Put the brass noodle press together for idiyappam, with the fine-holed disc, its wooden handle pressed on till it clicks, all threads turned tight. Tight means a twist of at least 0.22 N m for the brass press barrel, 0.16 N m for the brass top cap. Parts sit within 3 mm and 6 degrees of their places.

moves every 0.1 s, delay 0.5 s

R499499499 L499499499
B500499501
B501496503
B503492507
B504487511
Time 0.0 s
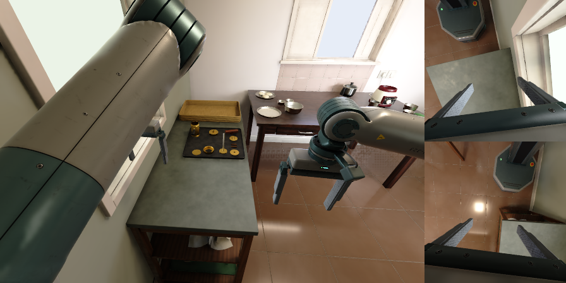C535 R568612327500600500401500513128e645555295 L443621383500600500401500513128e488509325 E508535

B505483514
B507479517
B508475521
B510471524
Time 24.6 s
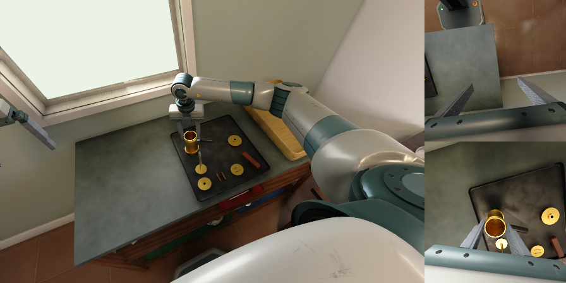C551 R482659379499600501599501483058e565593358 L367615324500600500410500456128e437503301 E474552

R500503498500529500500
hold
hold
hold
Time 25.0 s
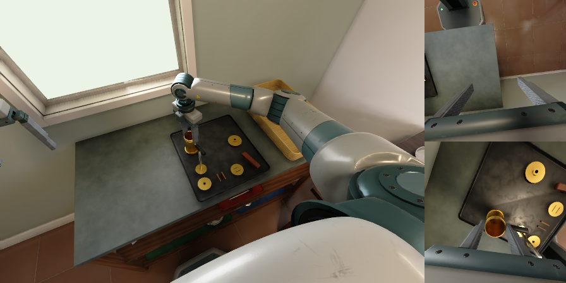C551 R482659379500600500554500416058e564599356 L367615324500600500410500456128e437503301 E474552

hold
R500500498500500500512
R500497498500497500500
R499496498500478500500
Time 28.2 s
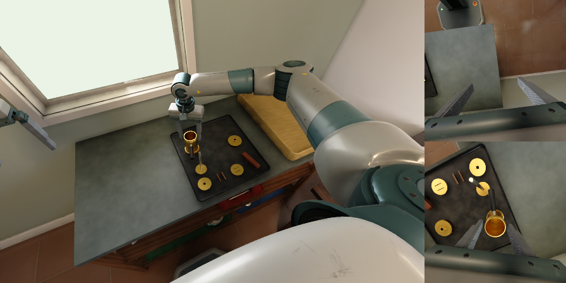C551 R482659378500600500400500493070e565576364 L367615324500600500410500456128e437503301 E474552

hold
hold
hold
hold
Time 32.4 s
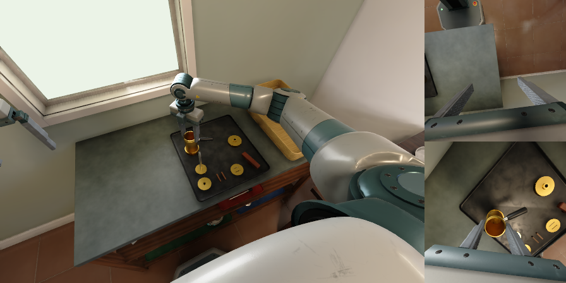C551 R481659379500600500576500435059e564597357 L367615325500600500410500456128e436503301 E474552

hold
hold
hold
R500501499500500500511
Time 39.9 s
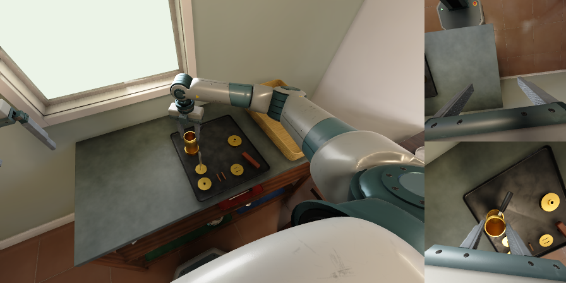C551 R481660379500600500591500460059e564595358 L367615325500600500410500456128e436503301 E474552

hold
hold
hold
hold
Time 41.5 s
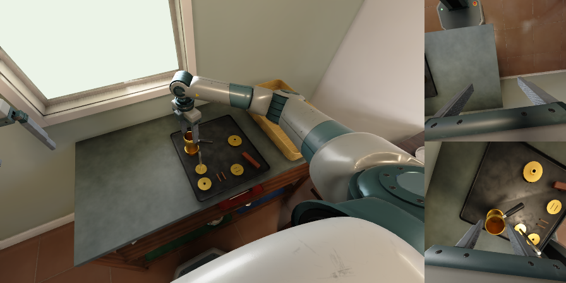C551 R481657378500600500581500441070e564595358 L367615324500600500410500456128e437503301 E474552

R500498499500431500500
R501499499500432500500
R500499499500432500500
R500499499500432500500
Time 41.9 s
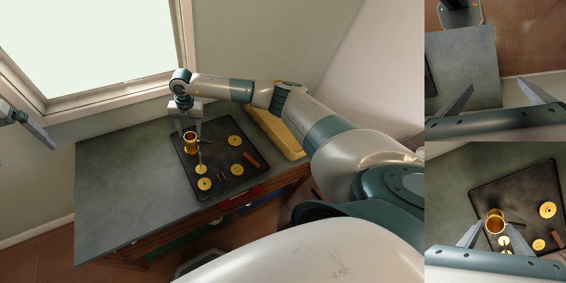C551 R481655378500600500599500513070e564589360 L367615324500600500410500456128e437503301 E474552

R500499498500431500500
R500499498500431500500
R500498499500431500500
R500499499500432500500
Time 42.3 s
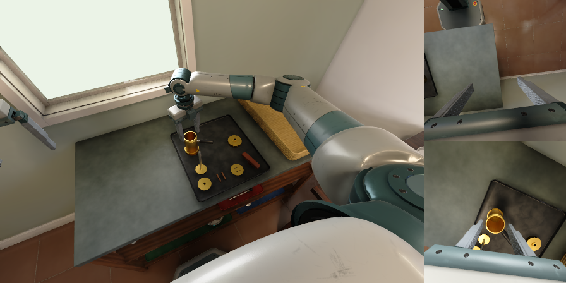C551 R481655379500600500562500578070e565585361 L367615324500600500410500456128e437503301 E474552

R500498499500432500500
R500499499500435500500
R500499499500452500500
hold
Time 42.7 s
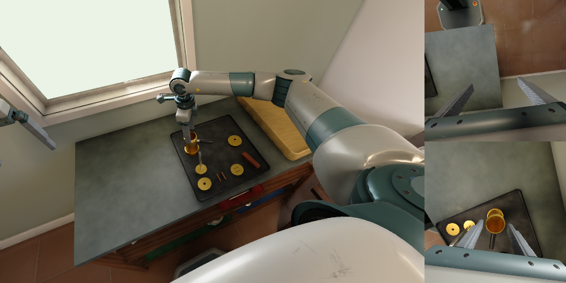C551 R481655378500600500491500600070e565582362 L367615324500600500410500456128e437503301 E474552

hold
hold
hold
hold
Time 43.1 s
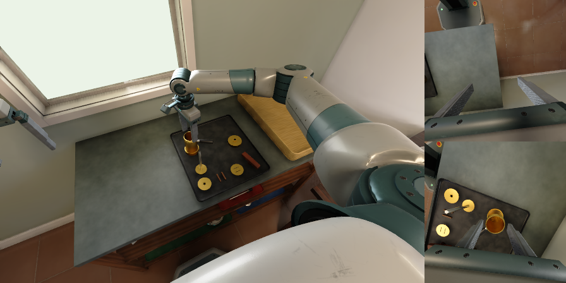C551 R481655378500600500428500569070e565579363 L367615324500600500410500456128e437503301 E474552

R500499499500500500473
hold
hold
hold
R499502498
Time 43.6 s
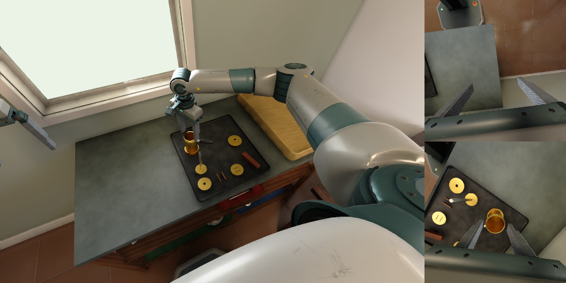C551 R481655378500600500422500563070e565579363 L367615324500600500410500456128e437503301 E474552

R499507498
R499509498500512500500
R500508498500533500500
R500506499500553500500
R500507499500565500500
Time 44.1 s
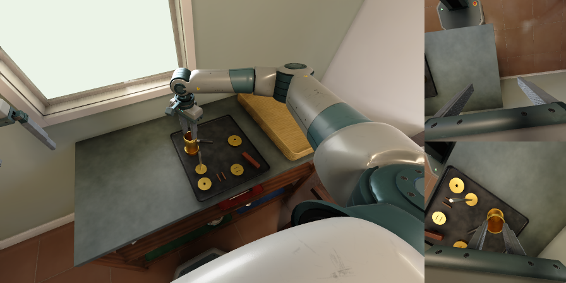C551 R481655379500600500422500563043e565579363 L367615324500600500410500456128e437503301 E474552

R500507499500570500500
R500508499500571500500
R500509498500571500500
R500510498500571500500
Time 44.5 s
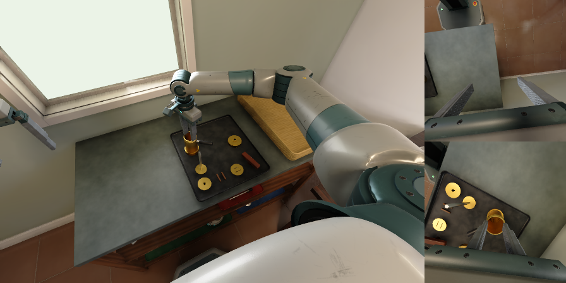C551 R481657379500600500442500581043e564581363 L367615325500600500410500456128e436503301 E474552

R500511498500572500500
R500512498500572500500e497515495
R500512498500571500500e498516494
R500513498500571500500
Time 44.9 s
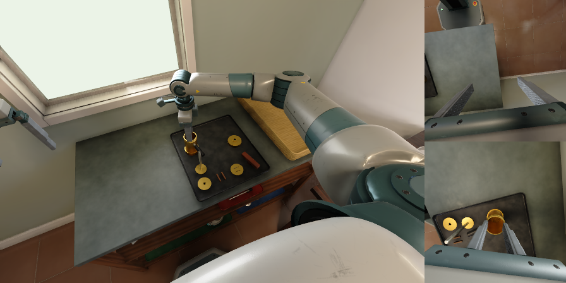C551 R481657379500600500515500599043e564585362 L367615325500600500410500456128e436503302 E474552

R500514498500568500500
R500515498500562500500
R500515498500556500500
R500516498500553500500
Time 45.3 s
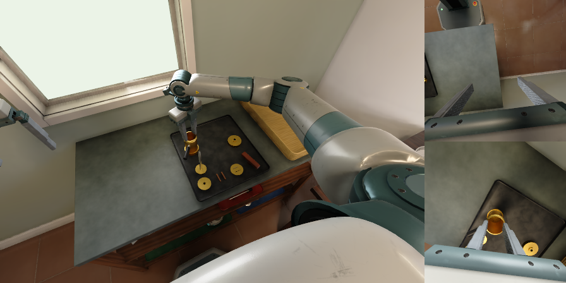C551 R481657379500600500581500558043e564588361 L367615325500600500410500456128e436504302 E474552

R500516498500552500500
R501516498500552500500
R502516498500544500500
R503516498500529500500
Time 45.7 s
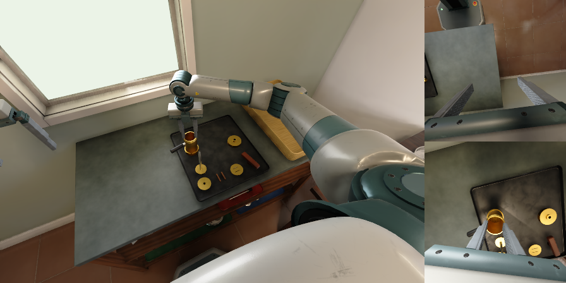C551 R481657380500600500600500491043e563592360 L367615325500600500410500456128e436504302 E474552

hold
hold
R502516498
hold
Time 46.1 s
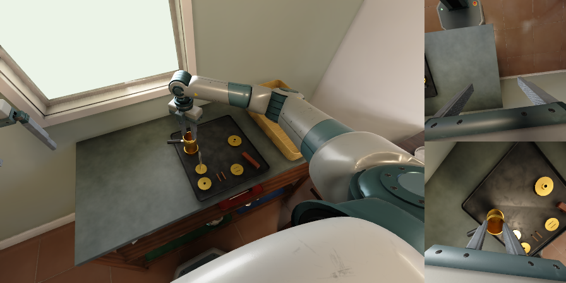C551 R480657380500600500581500441043e562596358 L367615325500600500410500456128e436504302 E474552

R502514498
R502502498500501500500
R503488497500496500500
R505477491500476500500
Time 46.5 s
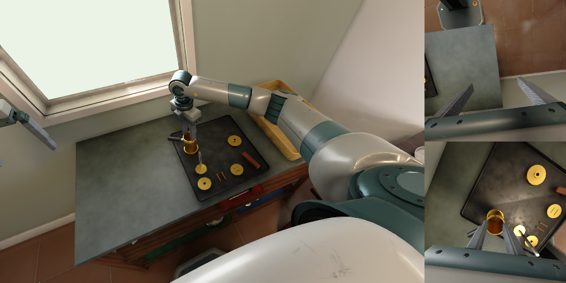C551 R480657380500600500573500432043e562597358 L367615325500600500410500456128e436504302 E474552

R508466485500454500500
R511466475500437500500
R513473468500430500500
R515481464500428500500
R516486463500427500500
R517489462499427499500
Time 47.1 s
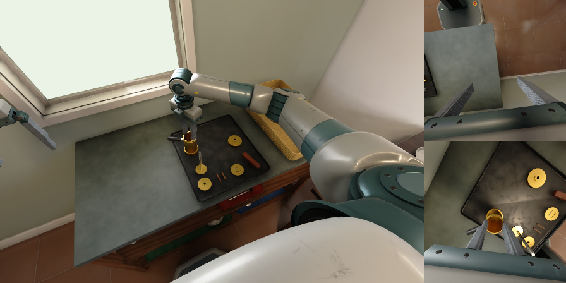C551 R482652377500600500586500448043e565593358 L367615324500600499410500456128e437503300 E474552

R517490461499427499500
R516492462499431499500
R515493466499437500500
R512494473499451500500
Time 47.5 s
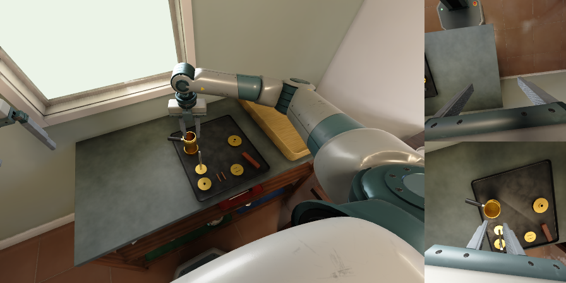C551 R486645367500600501597500524043e571587360 L367615324500600500410500456128e437503301 E474552

R508496481499465500500
R504498489499481500500
hold
R500499497500497500500
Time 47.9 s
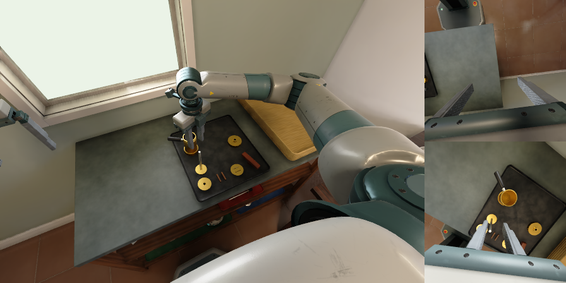C551 R492642355500600501552499586043e576584360 L367615324500600500410500456128e437503301 E474552

hold
hold
hold
R499507499500500500493
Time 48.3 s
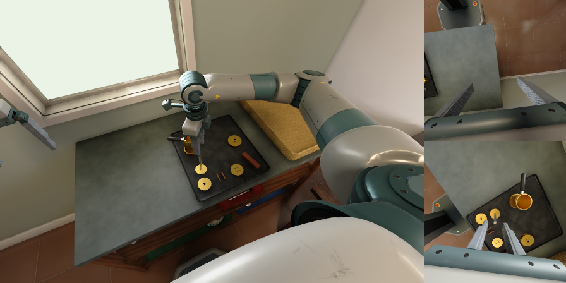C551 R494641351500600500523500597043e577582360 L367615324500600500410500456128e436503301 E474552

R499515499
R499522499
R500524500
R500524500
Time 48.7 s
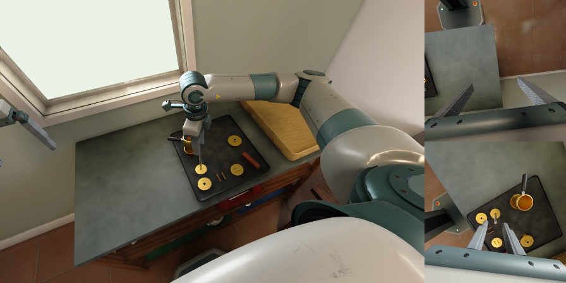C551 R494641350500600500522500598043e577582360 L367615324500600500410500456128e436503301 E474552

R500523499
R500519498
R500514499
R500508499
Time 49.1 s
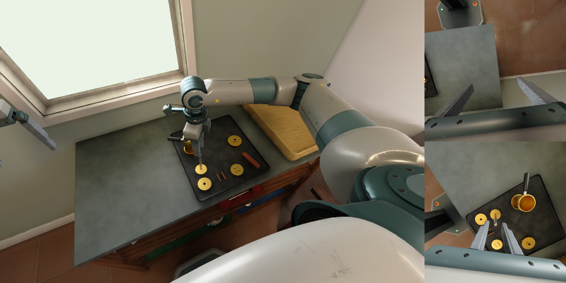C551 R493647350500600500522500598036e577585360 L367615324500600500410500456128e436503301 E474552

R500504499
hold
hold
hold
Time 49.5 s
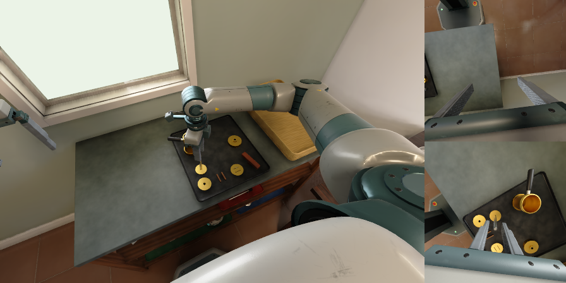C551 R493654351500600500522500598036e578589358 L367615324500600500410500456128e436503301 E474552

R500499499500500500464
hold
hold
hold
R500497499500499500500
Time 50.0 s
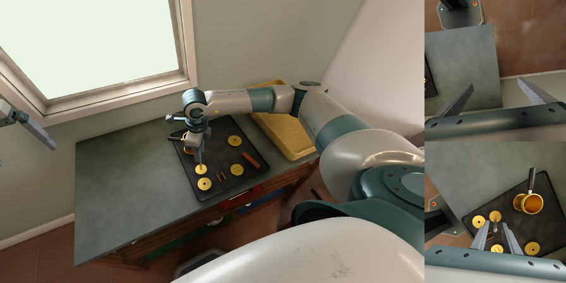C551 R493655351500600500522500598036e578590358 L367615324500600500410500456128e436503301 E474552

R500489499500493499500
R499478500500483499500
R498467501500466500500e495474510
R497460503500451500500
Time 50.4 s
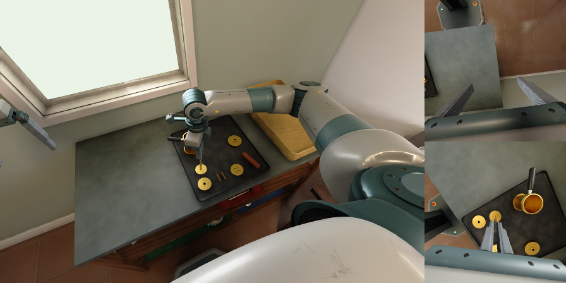C551 R494655351500600500522500598009e578590358 L367615324500600500410500456128e436503301 E474552

R496457506500440500500
R495456510500435500500
R492458514500433500500
R491460518500433500500
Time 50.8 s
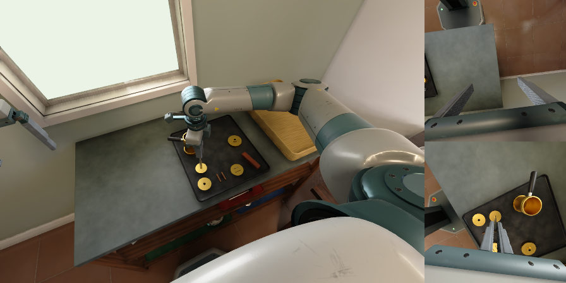C551 R493650351501600500507500600009e577586359 L367615324500600500410500456128e436503301 E474552

R489464522500433500500
R487466526500433500500
R486469529500433500500
R485472530500433500500
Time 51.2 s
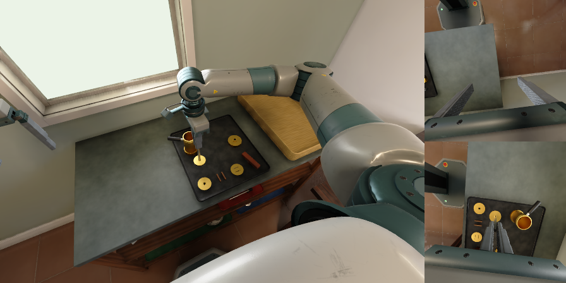C551 R492636354500600500442500581009e576575363 L367615324500600500410500456128e437503301 E474552

R485475531501434500500
R484479532501435500500
R484486531501438500500
R486494529500443500500
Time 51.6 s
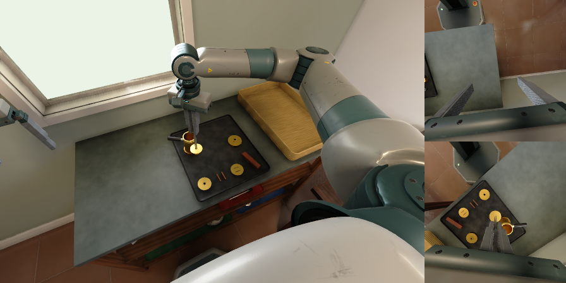C551 R488626362500600500402501520009e572566365 L367615324500600500410500456128e437503301 E474552

R490502521500454500500
R494506512500467500500
R498506504501480500500
hold
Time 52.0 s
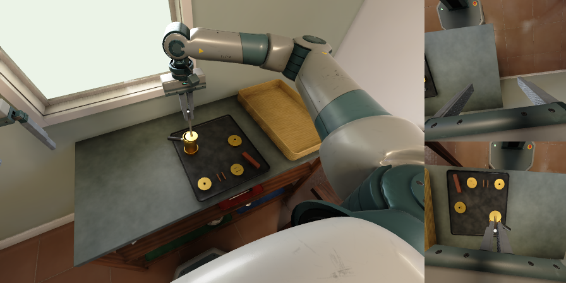C551 R483619373501600500413500450009e567561366 L367615324500600500410500456128e437503301 E474552

R500500499
hold
hold
R500503498
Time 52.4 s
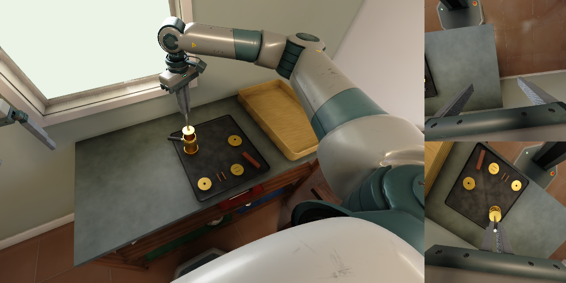C551 R481620378501600500442500418009e564561366 L367615324500600500410500456128e437503301 E474552

R500508498
R500514498
R500516498499500501500
R500515498
R500513499
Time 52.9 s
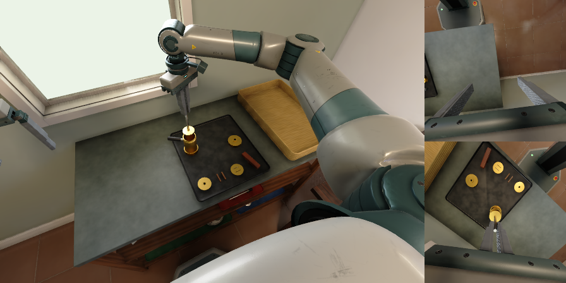C551 R481621378501600500445501416009e564561366 L367615324500600500410500456128e437503301 E474552

R500510499
R500508499
R500507498
R500507498
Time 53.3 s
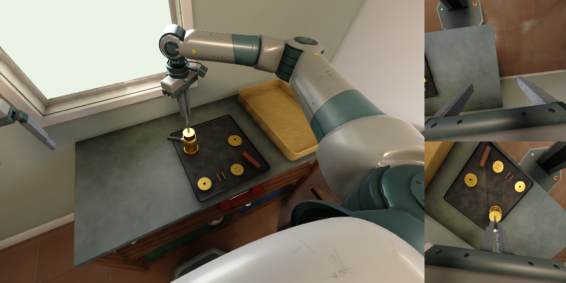C551 R480626378500600500445500416009e565564366 L367615324500600500410500456128e437503301 E474552

R500507498
hold
R500505499500500500500
hold
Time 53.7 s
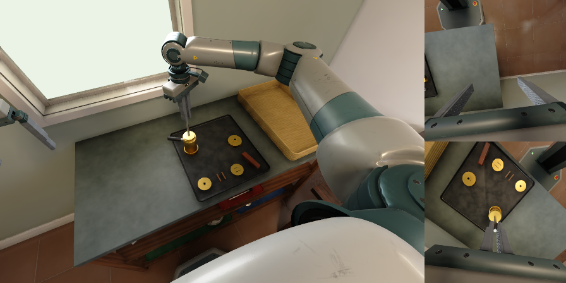C551 R480629378500600500445500416009e565566365 L367615324500600500410500456128e437503301 E474552

hold
hold
R500512498
R500521498
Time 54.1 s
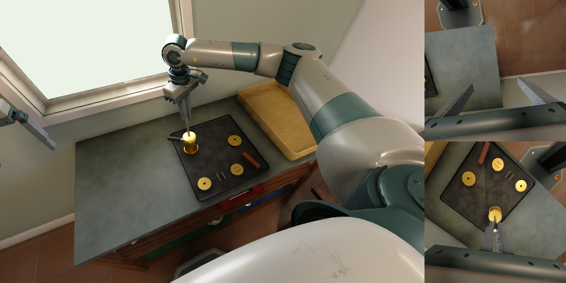C551 R480630379500600500445500416009e564566366 L367615325500600500410500456128e436503301 E474552

R500530498
R500533499
R500534499
R500534499
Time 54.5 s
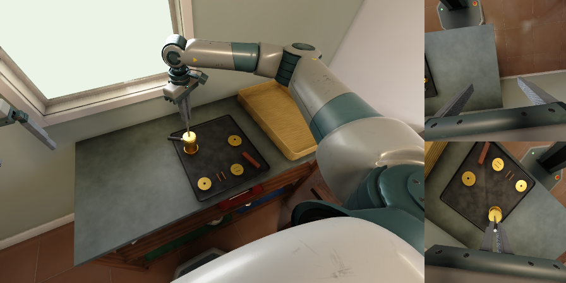C551 R480630379500600500445500416009e564566366 L367615325500600500410500456128e436503301 E474552

R500536498
R500538498
R500534498
R500529498
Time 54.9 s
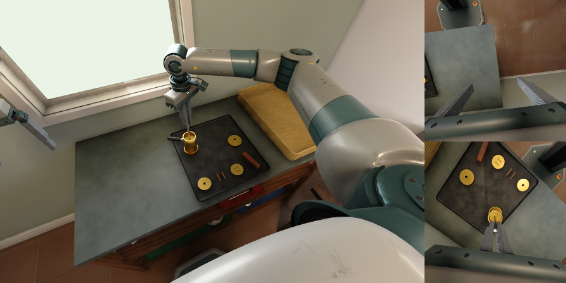C551 R480639379500600500445500416009e564571365 L367615325500600500410500456128e436503301 E474552

R500521498
R500515498
R500508498
R500503498
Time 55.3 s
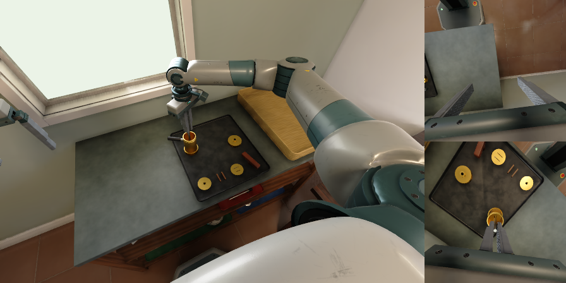C551 R480649379500600500445500416009e564576364 L367615325500600500410500456128e436503301 E474552

hold
hold
R500499499
hold
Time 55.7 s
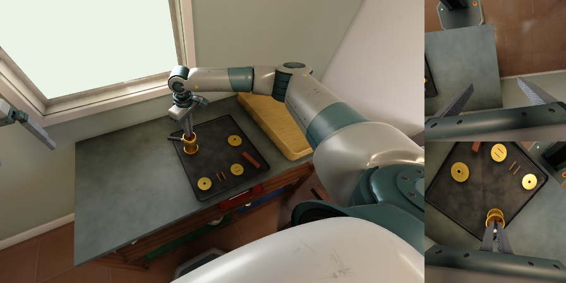C551 R480653379500600500445500417009e564578363 L367615325500600500410500456128e436503301 E474552

hold
hold
R500498499
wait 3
R500499499500500500540
R500499499500500500540
R500499499500500500540
R500499498500500500535
hold
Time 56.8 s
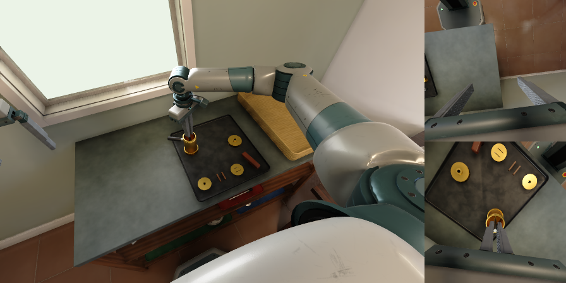C551 R481653378500600500445500417009e564578363 L367615324500600500410500456128e437503301 E474552

hold
R500497499
R500486499500502500500
R503474500500507500500
